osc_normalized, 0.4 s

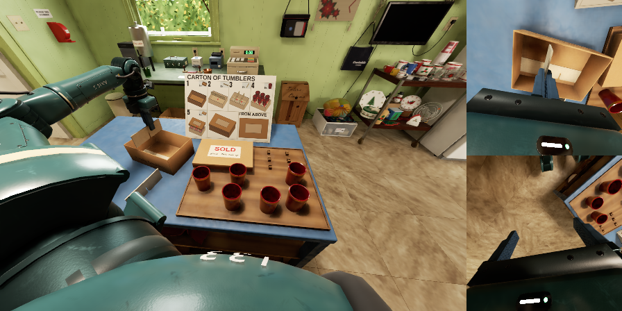R 360 -209 357, 0 0 -100, 0 100 0, 110. L 352 629 134, 0 0 -100, 21 -98 0, 2. Base. Head 35 42. Camera 98 48 469, 61 42 -67, 57 -82 0

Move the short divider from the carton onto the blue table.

[0.000, 0.000, 0.000, 0.000, 0.000, 0.000, -1.00, -0.460, -0.207, 0.088, 0.000, -0.005, -0.001, 1.00, 0.000, 0.000, 0.000, 0.000, 0.000]
